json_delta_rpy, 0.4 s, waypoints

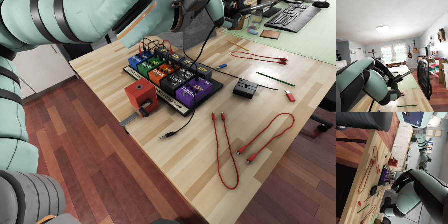R 442 -367 270, 73 23 -65, -30 95 0, 14, tips 14 21 90, 14 58 92, 5 37 62. L 525 72 372, 40 -71 -58, -86 -8 -51, 3, tips 14 -27 90, 16 -48 91, 6 -38 53. Base. Head 28 38. Camera 187 39 484, 53 36 -76, 45 -89 -11

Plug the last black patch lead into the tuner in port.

{"right": {"position": {"x": 0.0, "y": 0.1, "z": 0.0}, "thumb": {"thumb_x": -0.1, "thumb_y": -0.1, "thumb_z": 0.3}, "index": {"index_x": 0.1, "index_y": 0.3, "index_z": 0.3}, "middle": {"middle_x": 0.0, "middle_y": 0.1, "middle_z": 0.0}}, "left": {"position": {"x": 14.5, "y": 9.2, "z": 7.1}, "rotation": {"roll": -18.0, "pitch": 11.8, "yaw": -7.4}, "grip": 0.00, "thumb": {"thumb_x": 1.9, "thumb_y": -16.9, "thumb_z": -7.9}, "index": {"index_x": 3.9, "index_y": 16.8, "index_z": -14.6}, "middle": {"middle_x": 0.0, "middle_y": 0.8, "middle_z": 0.6}}, "base": {"forward": 0.0, "left": -0.1, "turn_left": 0.0}}
